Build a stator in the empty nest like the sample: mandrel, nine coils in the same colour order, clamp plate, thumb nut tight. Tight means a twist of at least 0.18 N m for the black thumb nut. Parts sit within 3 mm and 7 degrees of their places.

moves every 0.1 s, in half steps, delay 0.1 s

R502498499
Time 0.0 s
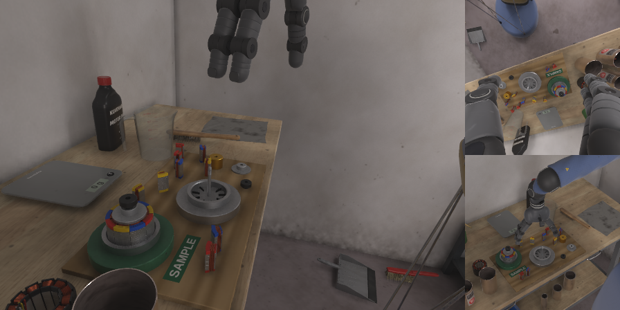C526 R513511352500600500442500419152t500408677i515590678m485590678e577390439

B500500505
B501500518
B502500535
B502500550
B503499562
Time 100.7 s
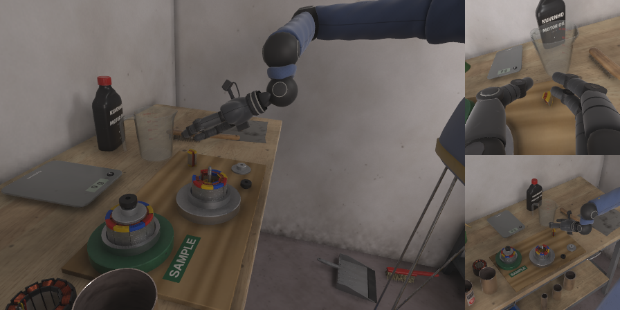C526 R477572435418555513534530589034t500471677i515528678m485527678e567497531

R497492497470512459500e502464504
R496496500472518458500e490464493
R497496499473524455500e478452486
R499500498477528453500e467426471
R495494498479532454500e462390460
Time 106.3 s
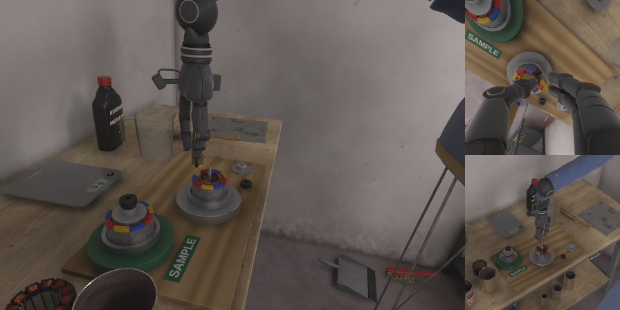C526 R483564395499600502463498593019t500479677i515518677m485522679e538430476

R501498493497496499500
Rt500503499m500496498
Ri500499500
R501496497501502502500t500504499m500495499
R503498497t500505499i500498500m500495499
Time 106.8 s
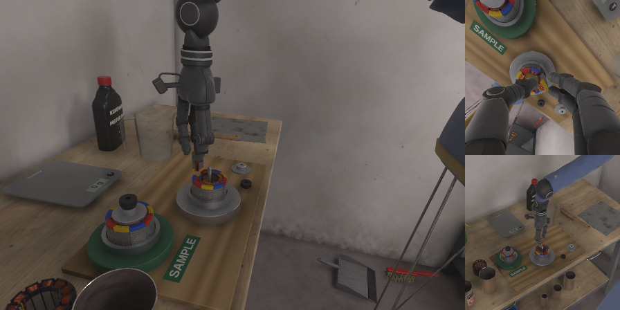C526 R483565393500600501456499590019t500479677i515518677m485522678e537431475

R503504497499504503500t500505498
R501514497t500504499
R501520497t500502499i500501500m500495498
R501522497
R503522497t500501499m500496498
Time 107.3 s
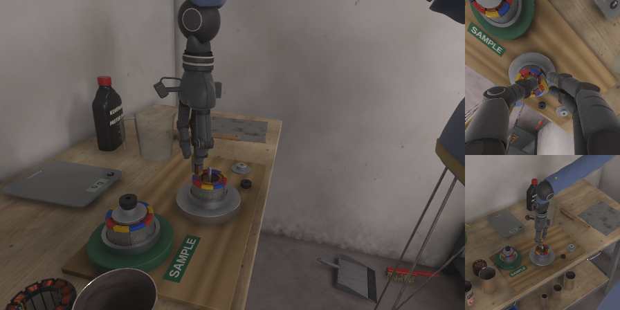C526 R483568393498600500458499591017t500480677i515517677m485523679e536433476

R505522496i500501500m500497499
R505518496t500503499m500496499e493510494
R505512496t500505499i500499500m500495499e495506494
R503506497t500507498i500497499m500493498e497508497
R503504497
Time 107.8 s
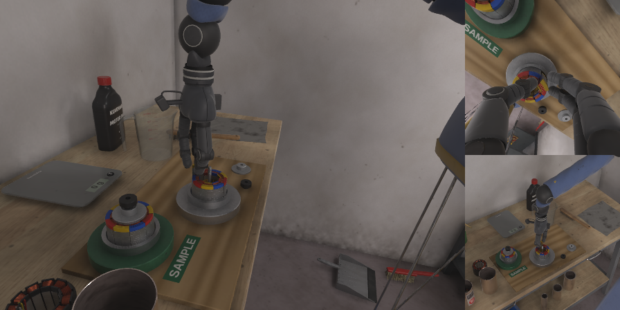C526 R484574393498600500458499591018t500479677i515518677m485522678e535435475

Rt500504498i500499499m500494498
Rt500503499i500501500
R503498497t500502500i500502501m500495499
hold
Rt500503499
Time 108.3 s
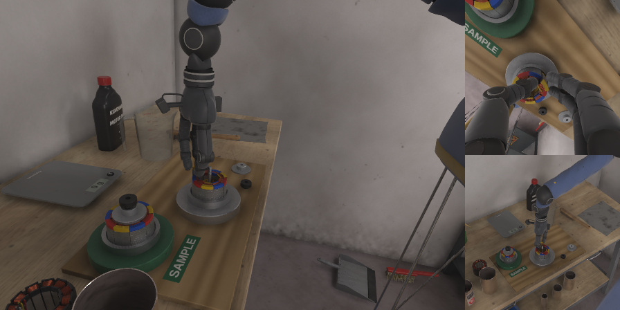C526 R484575393498600500458499591017t500480677i515516677m485523678e535436475

R502498499t500502499m500497499
Rt500500499i500499500m500499500
Rt500499500i500501500m500501500
Rt500497500i500502500m500503500
R501490497t500496500i500504499m500504499
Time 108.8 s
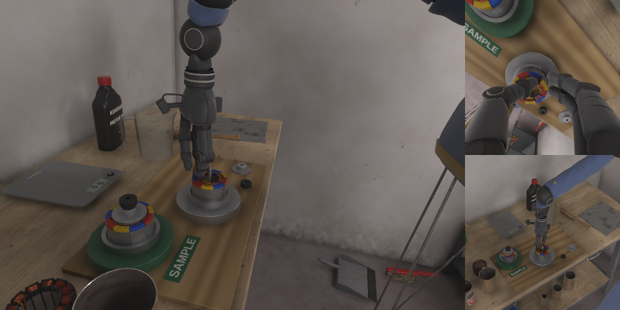C526 R484575393498600500458499591019t500479677i515517677m485523679e535436475

R501470497499500498500t500492500i500507500m500506500
R501454497t500494500i500507501m500503500
R501450497501500497500i500506501m500501500
R503460497t500499500
Rm500499499
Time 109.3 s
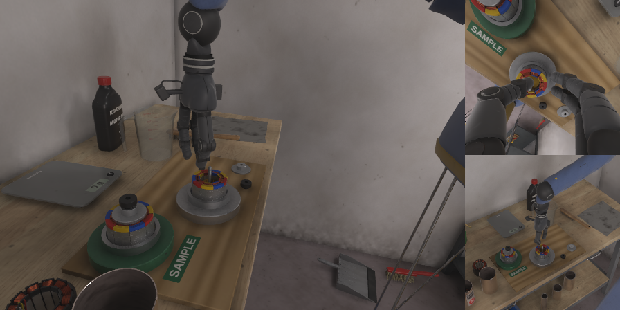C526 R484567393499600500458500591033t500471677i515525678m485528679e537432476

hold
hold
hold
R501496497t500499500i500502501m500502501
Rt500486504i500515504m500514504
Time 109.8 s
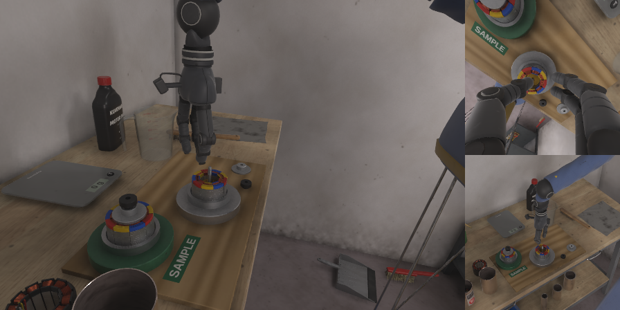C526 R484565393500600500458500591033t500471677i515527678m485527678e537431475

Rt500464506i500531505m500531505
Rt500446501i500551501m500551501
Rt500455496i500549496m500549496
Rm500533495
Rt500486495i500515496m500515496
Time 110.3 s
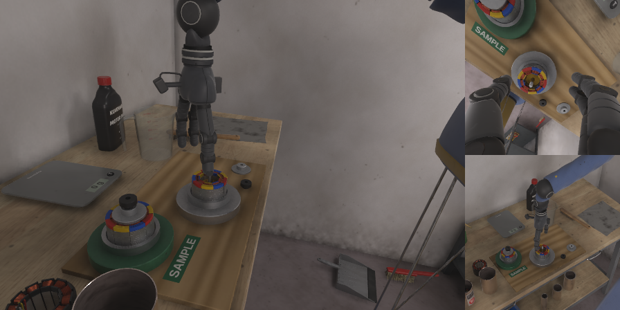C526 R484565393500600500458500591132t500421681i515575682m485575682e537430475

hold
hold
R516504515500494500500t500502500i500499500m500499500
R528510533498488501500t500511501i500490500m500490500
R534514546498486501500t500513501i500489500m500488500
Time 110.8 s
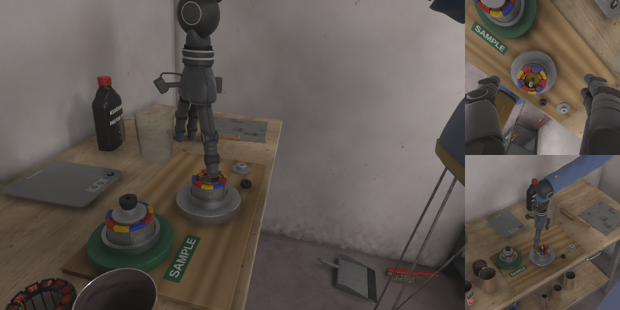C526 R485565394500600500456500590152t500408676i515589678m485590678e538430477

R536516550500486500500t500511500i500490500m500489500
R537516547500484500500t500508499i500490499m500489499
R536516545500484500500t500506499i500490499m500489499e523500542
R537516547500486500500t500505500i500490500m500489500
R537516549500486500500t500506500i500488500m500488500
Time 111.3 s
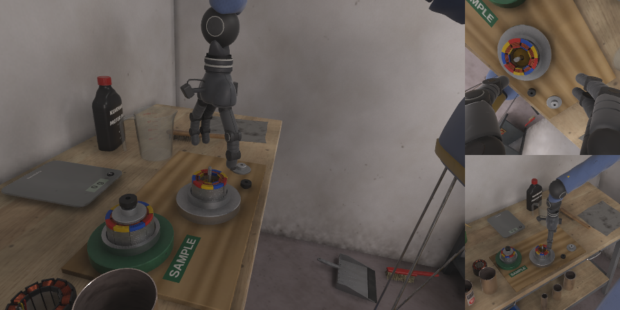C526 R494570407499600499444500583124t500425677i515571678m485570678e544431489

R537514549500484500500t500508500i500488500m500487500
R537516549502484499500t500508500i500489500m500488500
R537516549502486499500t500509500i500488500m500488500
R537516547500486500500t500509500i500488499m500488496
R537516547500484500500t500509500i500488495m500488491
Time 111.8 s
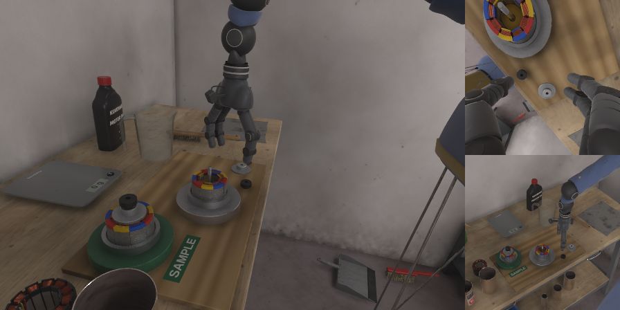C526 R503575421499600500433500574096t500435677i515555678m485553678e552432501

R534520546500486500500t500509500i500488488e528508538
R531532539500488500500t500509500i500494493m500495493e518516531
R524542529502490499500t500510498i500496493m500496494
R514548516502494499500t500512491i500498495m500497495
R504544505t500512486
